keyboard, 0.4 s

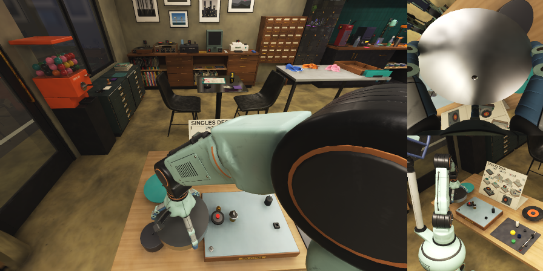R -73 561 265, 0 100 0, -49 0 87, 142, tips 0 -95 137, 82 48 137, -83 48 137. Base. Camera 681, 0 61 79, 100 0 0

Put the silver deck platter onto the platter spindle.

> d76 r12 w14 thumb 0 1 0 index 1 -1 0
